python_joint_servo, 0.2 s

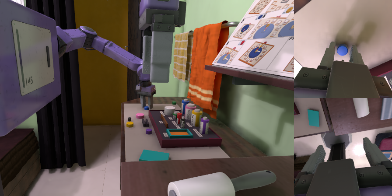R joints 151 46 54 119 -19 -101 89, 390 -167 297, 0 0 -100, 0 -100 0, 94. L joints 134 73 22 100 68 70 -129, 478 486 33, 12 13 -98, 74 -67 0, 37. Torso joints 683. Base. Camera 331 -499 333, 14 96 -25, 99 -14 4
right.servo_j([2.637, 0.802, 0.939, 2.079, -0.325, -1.768, 1.551])
right.gripper.move(0.094)
left.servo_j([2.332, 1.275, 0.390, 1.738, 1.187, 1.226, -2.247])
left.gripper.move(0.037)
torso.move(0.683)
base.move(0.000, 0.000, 0.000)

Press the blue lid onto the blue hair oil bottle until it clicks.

left.servo_j([2.316, 1.274, 0.393, 1.736, 1.188, 1.209, -2.238])
